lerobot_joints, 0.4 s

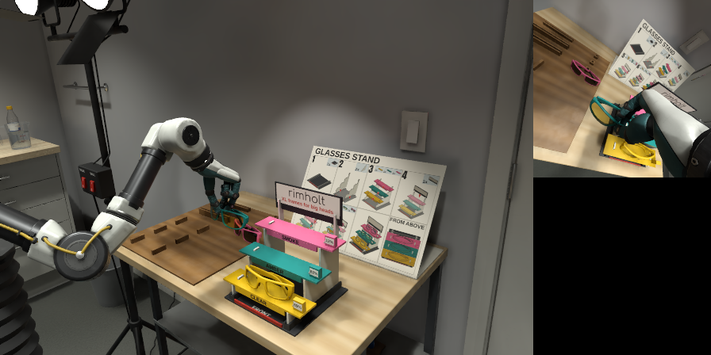R joints 41 40 99 35 -102 13, 534 -443 206, -6 1 -100, 98 -17 -6, 1, tips 15 38 124, 23 53 126, 6 55 126, -10 42 58, -22 41 52. Torso joints 314. Base. Camera -69 -1144 582, 71 64 -31, 66 -75 -5
{"j1.pos": 41.4, "j2.pos": 39.9, "j3.pos": 99.1, "j4.pos": 35.2, "j5.pos": -102.4, "j6.pos": 13.0, "grip.pos": 2, "thumb_x.pos": 14.6, "thumb_y.pos": 37.8, "thumb_z.pos": 124.4, "index_x.pos": 23.5, "index_y.pos": 53.4, "index_z.pos": 125.7, "middle_x.pos": 6.5, "middle_y.pos": 55.1, "middle_z.pos": 125.7, "ring_x.pos": -10.2, "ring_y.pos": 42.0, "ring_z.pos": 57.6, "little_x.pos": -21.6, "little_y.pos": 41.1, "little_z.pos": 52.4, "t1.pos": 314.2, "forward.pos": 0.0, "left.pos": 0.0, "turn_left.pos": 0.0}

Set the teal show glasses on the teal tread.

{"j1.pos": 41.6, "j2.pos": 39.5, "j3.pos": 99.1, "j4.pos": 34.5, "j5.pos": -102.8, "j6.pos": 13.1, "grip.pos": 0, "thumb_x.pos": 15.9, "thumb_y.pos": 45.9, "thumb_z.pos": 122.0, "index_x.pos": 22.4, "index_y.pos": 48.7, "index_z.pos": 123.9, "middle_x.pos": 5.7, "middle_y.pos": 51.3, "middle_z.pos": 123.2, "ring_x.pos": -10.6, "ring_y.pos": 41.5, "ring_z.pos": 58.0, "little_x.pos": -21.2, "little_y.pos": 41.1, "little_z.pos": 52.4, "t1.pos": 314.2, "forward.pos": -23.9, "left.pos": -61.2, "turn_left.pos": 4.1}
